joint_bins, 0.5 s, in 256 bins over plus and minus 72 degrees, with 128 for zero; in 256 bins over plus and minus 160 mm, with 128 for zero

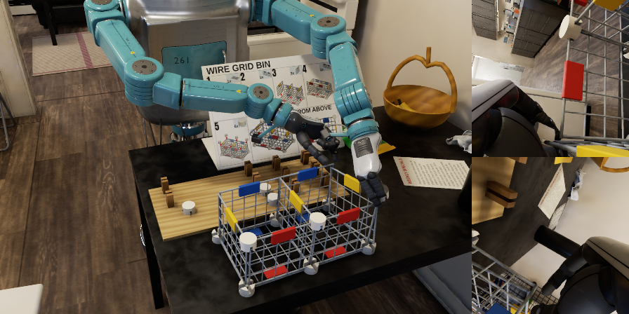R joints 83 -5 -94 68 10 -31 -10, 631 191 154, 93 10 -36, -14 99 -10, 6, tips 15 31 125, 15 62 126, 7 43 75. L joints 96 18 -103 42 66 -29 0, 797 215 143, 40 34 -85, -80 59 -14, 0, tips 16 -36 121, 18 -55 123, 7 -46 62. Torso joints 233. Camera 1319 -299 681, -79 29 -54, 34 94 0

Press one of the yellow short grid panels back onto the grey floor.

128 126 127 120 130 133 127 18 128 128 128 128 128 128 128 128 128 128 128 128 128 128 128 128 1 128 128 128 128 128 128 128 128 128 128
